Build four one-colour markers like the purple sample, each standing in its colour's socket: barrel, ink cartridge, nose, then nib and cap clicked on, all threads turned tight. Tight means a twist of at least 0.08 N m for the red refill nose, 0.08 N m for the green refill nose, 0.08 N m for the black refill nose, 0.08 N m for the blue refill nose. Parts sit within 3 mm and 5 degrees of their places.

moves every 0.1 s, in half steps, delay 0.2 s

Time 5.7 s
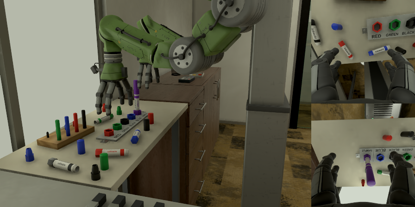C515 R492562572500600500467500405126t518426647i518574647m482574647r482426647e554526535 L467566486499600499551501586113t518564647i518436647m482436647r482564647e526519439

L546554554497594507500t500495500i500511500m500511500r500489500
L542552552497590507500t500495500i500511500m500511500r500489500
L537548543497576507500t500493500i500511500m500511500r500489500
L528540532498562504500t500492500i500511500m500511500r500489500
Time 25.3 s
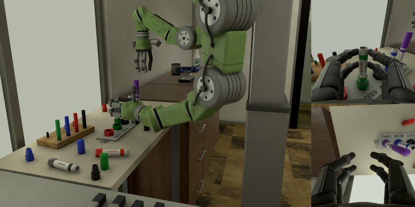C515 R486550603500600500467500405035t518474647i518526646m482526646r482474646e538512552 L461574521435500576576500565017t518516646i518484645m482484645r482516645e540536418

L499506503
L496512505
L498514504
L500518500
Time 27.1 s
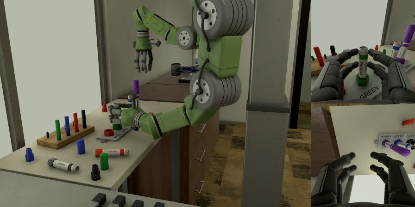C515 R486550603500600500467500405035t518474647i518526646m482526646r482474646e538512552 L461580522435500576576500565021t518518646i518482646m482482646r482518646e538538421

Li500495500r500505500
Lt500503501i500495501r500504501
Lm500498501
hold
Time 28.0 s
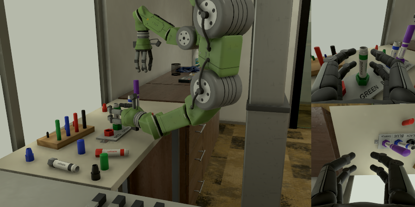C515 R486550603500600500467500405035t518474647i518526646m482526646r482474646e538512552 L461580521435500576576500565034t518525647i518475647m482475647r482525647e538538420

L526478457486500504500
L518488452467500508500
L510496450449502512500
L507500449434508514500
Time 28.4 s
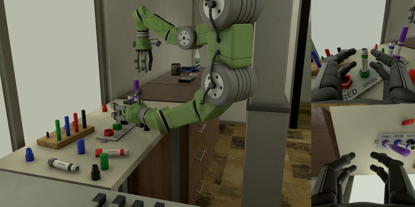C515 R486550603500600500467500405035t518474647i518526646m482526646r482474646e538512552 L467575513435506576576507565034t518525647i518475647m482475647r482525647e543533412

L504504451429512514500
L503504454434516511500
L502502457439520506500
L503504454436526506500
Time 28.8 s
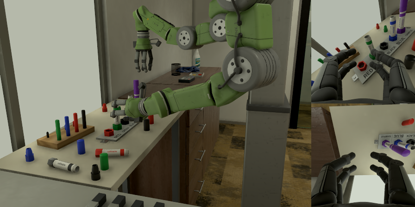C515 R486550603500600500467500405035t518474647i518526646m482526646r482474646e538512552 L468576502437535569577543548034t518525647i518475647m482475647r482525647e554524407

L503506450430532504500
L502508445431538501500
L501508446434544499500
L499510447440550496500
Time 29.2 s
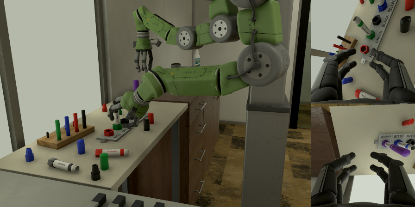C515 R486550603500600500467500405035t518474647i518526646m482526646r482474646e538512552 L469578491449565556580560504034t518525647i518475647m482475647r482525647e563522412

L499510447443556494500
L499512452449562493500
L500512453455566492500
L499512456460568491500
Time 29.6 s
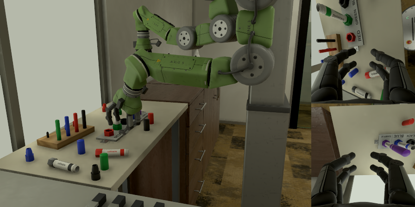C515 R486550603500600500467500405035t518474647i518526646m482526646r482474646e538512552 L469581479469587539571548448034t518525647i518475647m482475647r482525647e561524423

L499512459465570493500
L499512463468566493500
L501512467473556493500
L502512468480542493500
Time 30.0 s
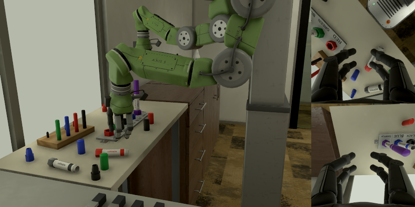C515 R486550603500600500467500405035t518474647i518526646m482526646r482474646e538512552 L470583470490597523534525409034t518525647i518475647m482475647r482525647e550526431

L501514471486528497500
L501512478492514498500
L503508489
L502506496
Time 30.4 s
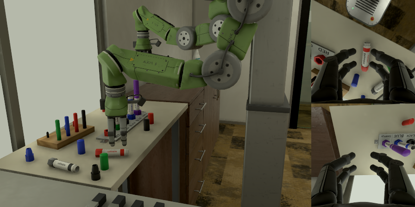C515 R486550603500600500467500405035t518474647i518526646m482526646r482474646e538512552 L470586463499599512507512401034t518525647i518475647m482475647r482525647e545528433

L502502499498500501500
hold
L502500499500500500500
hold
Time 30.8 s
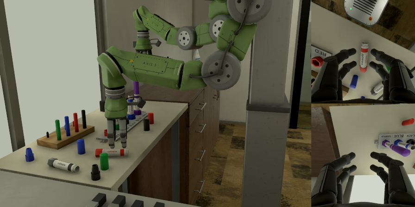C515 R486550603500600500467500405035t518474647i518526646m482526646r482474646e538512552 L470587462499599510506510401034t518525647i518475647m482475647r482525647e544528433

hold
L501508497500502500500e500492500
L501520497
L502530499500502500500
L502536499
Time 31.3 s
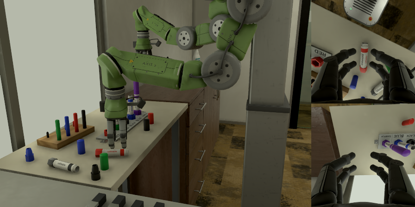C515 R486550603500600500467500405035t518474647i518526646m482526646r482474646e538512552 L470588462500599510506510401034t518525647i518475647m482475647r482525647e544528433

L499528498501502502500
L502520499
L502510499
L502506499
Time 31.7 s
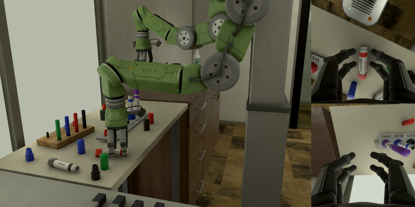C515 R486550603500600500467500406035t518474647i518526646m482526646r482474646e538512552 L470595462500599510504510401034t518525647i518475647m482475647r482525647e544529434

hold
hold
Lr500501500
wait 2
Lt500495500i500506500m500506500r500494500
Lt500489500i500512500m500512500r500489500
Lt500488500i500512500r500488500
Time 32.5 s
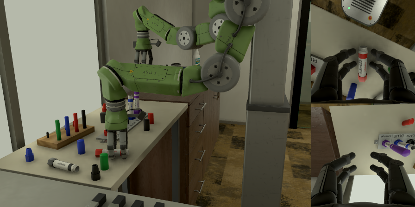C515 R486550603500600500467500405035t518474647i518526646m482526646r482474646e538512552 L470597462499599510504510401034t518525646i518475647m482475647r482525646e544530434

L502500499t500497499i500505498m500505498r500496499
Lt500496498i500509496m500510496r500492497
Lt500492496i500515493m500515493r500487494
Lt500491496r500486494
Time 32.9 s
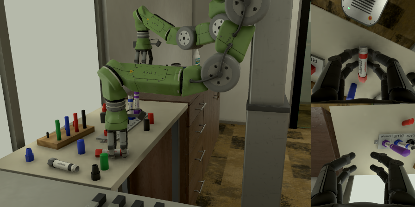C515 R486550603500600500467500405035t518474647i518526646m482526646r482474646e538512552 L470597462499599510504510401019t518517647i518483648m482483648r482517647e544530434

Li500513495
hold
hold
L501486502
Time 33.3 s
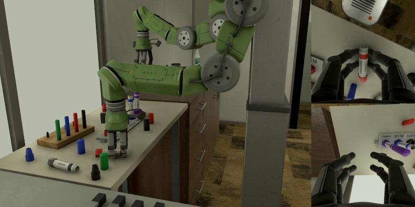C515 R486550603500600500467500405035t518474647i518526646m482526646r482474646e538512552 L470597462500599511504511401017t518517646i518484646m482484646r482517646e544530434

L502474508502498499500
L499464529505494492500
L490458550513488483500
L475460571524478470500
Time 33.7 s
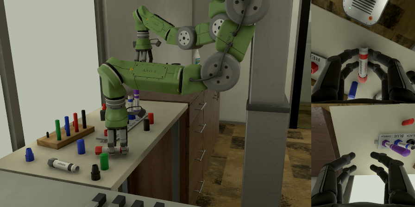C515 R486550603500600500467500405035t518474647i518526646m482526646r482474646e538512552 L470594463500599511505511401017t518517646i518484646m482484646r482517646e544529433

L461466579532470456500
L452470561536468451500
L449474532535468453500
L465474507537466452500
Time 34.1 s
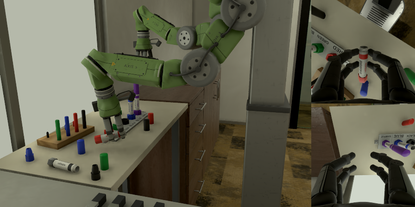C515 R486550603500600500467500405035t518474647i518526646m482526646r482474646e538512552 L466586478518594528524523406017t518517646i518484646m482484646r482517646e528526438

L484474493539464451500
L501476502540464450500
L507478519539464449500
L502480534539464449500
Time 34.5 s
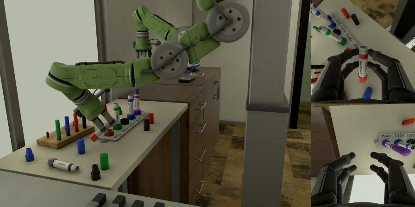C515 R486550603500600500467500405035t518474647i518526646m482526646r482474646e538512552 L458580483538571558557532424017t518517646i518484646m482484646r482517646e510522440

L492482542539464449500
L487484545538464450500
L485486546535466453500
L487488545530470461500
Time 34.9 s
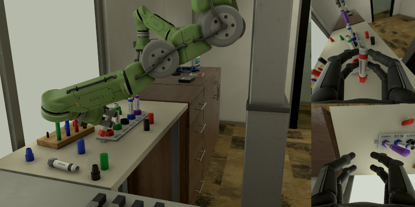C515 R486550603500600500467500406035t518474647i518526646m482526646r482474646e538512552 L458575490539533586585522452017t518517646i518484646m482484646r482517646e503521438

L491492540522478471500
L498502532511488484500
L500510523504494495500
L502512515
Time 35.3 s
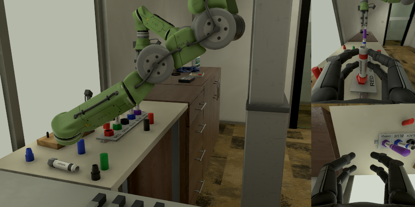C515 R486550603500600500467500405035t518474647i518526646m482526646r482474646e538512552 L455571500525503597597502475017t518517646i518484646m482484646r482516646e501524439

L501508506
L503504501
Le507516500
hold
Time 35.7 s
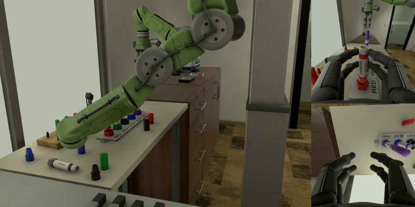C515 R486550603500600500467500405035t518474647i518526646m482526646r482474646e538512552 L454573504523500597597500477017t518517646i518484646m482484646r482516646e501526440

hold
hold
L503504501
L504512502
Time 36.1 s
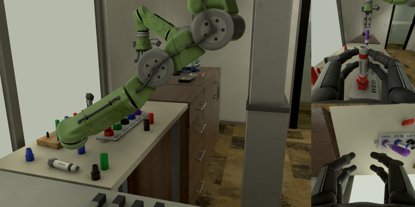C515 R486550603500600500467500405035t518474647i518526646m482526646r482474646e538512552 L454574504523500597597500477017t518517646i518484646m482484646r482516646e502527440

L504516502
L503516501
L502518499
L503518498
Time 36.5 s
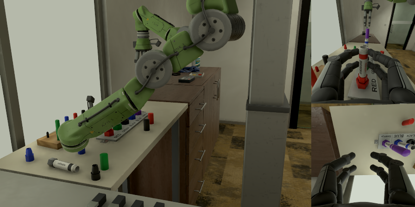C515 R486550603500600500467500405035t518474647i518526646m482526646r482474646e538512552 L455576505523500597597500477017t518517646i518484646m482484646r482516646e501528440

L503512498
L502508499
L502504499
hold
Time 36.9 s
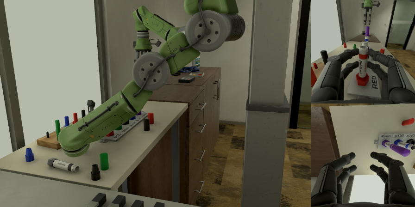C515 R486550603500600500467500405035t518474647i518526646m482526646r482474646e538512552 L455580505522500597597500478017t518517646i518484646m482484646r482516646e499529440

Le504512500
hold
hold
Lt500494498i500510497m500511496r500490497
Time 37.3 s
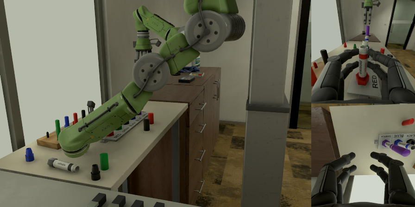C515 R486550603500600500467500405035t518474647i518526646m482526646r482474646e538512552 L455580505522500597597500478017t518517646i518484646m482484646r482516646e499530440

Lt500498499i500503499m500504499r500497499
Lt500501500i500499500m500499500r500501500
Lt500501500i500499500m500499500r500501500
Lt500502500i500498500m500498500r500502500
Lt500502500i500498500m500498500r500502500
Lt500505500i500494500m500494500r500505500
Li500494500r500505500
Lt500504501r500505500
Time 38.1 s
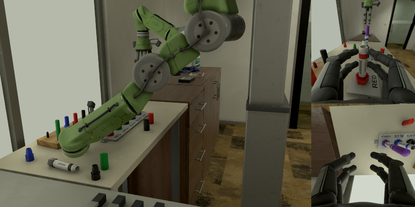C515 R486550603500600500467500405035t518474647i518526646m482526646r482474646e538512552 L455580505523500597597500477023t518520646i518481646m482481647r482519646e499530440

Lm500498500
hold
Li500499500
L501498497
L498490485
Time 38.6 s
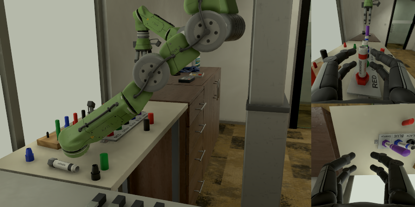C515 R486550603500600500467500405035t518474647i518526646m482526646r482474646e538512552 L455580505523500597597500477033t518525647i518476647m482476647r482525646e499530440

L496482474
L494472471
L493458469499500503500e514490492
L492432475495502515500e531484493
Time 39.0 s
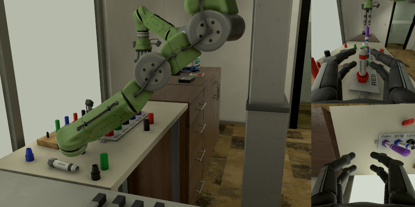C515 R486550603500600500467500405035t518474647i518526646m482526646r482474646e538512552 L454578501522501597597500478034t518525647i518475647m482475647r482525646e500529440

L491408482490504529500
L486390480480508549500
L482380478474514562500
L482384474472522563500
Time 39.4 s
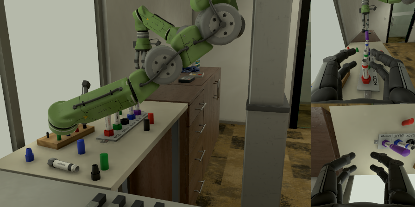C515 R486550603500600500467500405035t518474647i518526646m482526646r482474646e538511552 L452562496523511597596514475034t518525647i518475647m482475647r482525646e506525438

L485398467474528558500
L487432459478524546500
L489464453481520539500
L493506446481522539500
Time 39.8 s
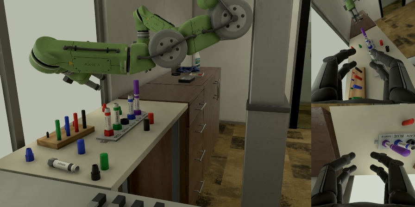C515 R486550603500600500467500406035t518474647i518526646m482526646r482474646e538511552 L448539489525542587576547455034t518525647i518475647m482475647r482525646e509514438

L495542440476526542500
L493566434470534548500
L491578426465542551500
L487582424461548549500e496530500
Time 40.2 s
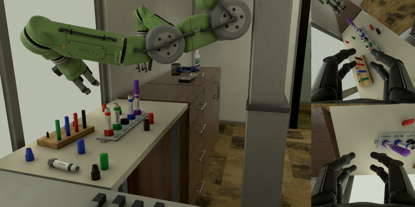C515 R486550603500600500467500405035t518474647i518526646m482526646r482474646e538511552 L446544476523563574549558435034t518525647i518475647m482475647r482525646e507511437

L484582426462552546500
L482580427460554542500e502538503
L482580427461554540500
L483580429460552535500
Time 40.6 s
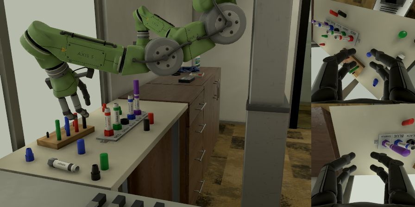C515 R486550603500600500467500405035t518474647i518526646m482526646r482474646e538512552 L442563459518587545500546411034t518525647i518475647m482475647r482525646e506519437

L483576433464544529500e516544504
L487566447474528518500
L490552464483514510500
L495536480492506507500
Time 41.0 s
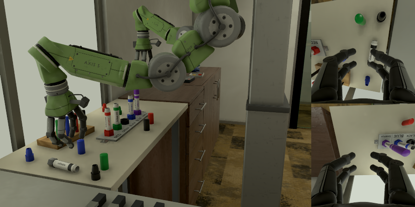C515 R486550603500600500467500406035t518474647i518526646m482526646r482474646e538511552 L438580443508599515460517410034t518525647i518475647m482475647r482525646e509529438

L498522489498502504500
L500510496
L502502499
L503500501
